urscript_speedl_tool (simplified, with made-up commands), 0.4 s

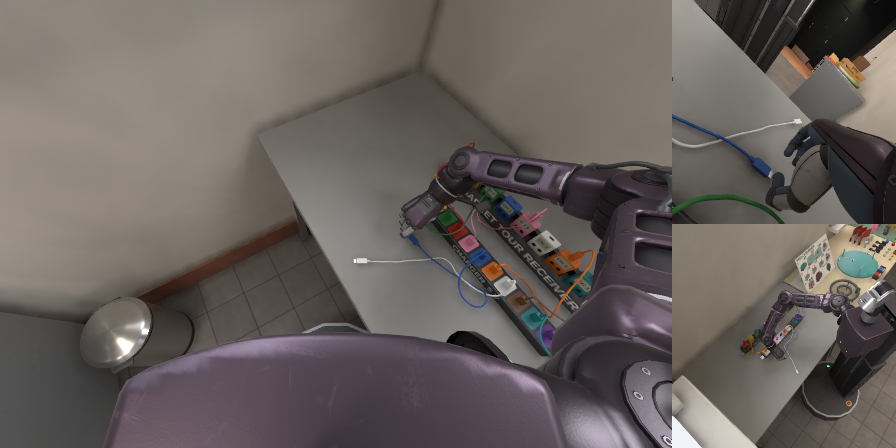R 190 602 285, -2 100 -1, -84 -2 -54, 14, tips 14 21 91, 14 58 92, 6 37 63, -8 34 55, -18 33 50. Base. Head 0 63. Camera 1433, 0 89 45, 100 0 0

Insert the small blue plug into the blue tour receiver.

speedl(in_tool([0.020, -0.002, 0.055, 0.00, 0.00, 0.02]), a=5)
rq_move(212)
set_thumb([0.000, 0.000, 0.000])
set_index([0.000, 0.000, 0.000])
set_middle([0.000, 0.000, 0.000])
set_ring([0.000, 0.000, 0.000])
set_little([0.000, 0.000, 0.000])
set_base([0.000, 0.000, 0.000])
set_head([0.00, 0.00])
